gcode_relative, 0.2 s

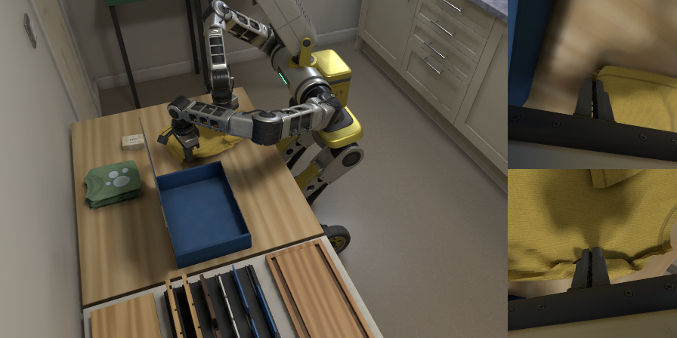R 357 59 45, 0 0 -100, -86 -51 0, 3. L 511 150 35, 0 0 -100, 24 -97 0, 4. Base. Camera 613 1231 1052, -21 -67 -71, -95 32 -2

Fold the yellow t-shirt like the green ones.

T1 G91 G1 X-2.8 Y-12.0 Z1.7 A0.0 B-0.1 C-4.0 S1.2
T2 G91 G1 X1.8 Y-4.9 Z3.0 A0.0 B0.0 C0.0 S5.3
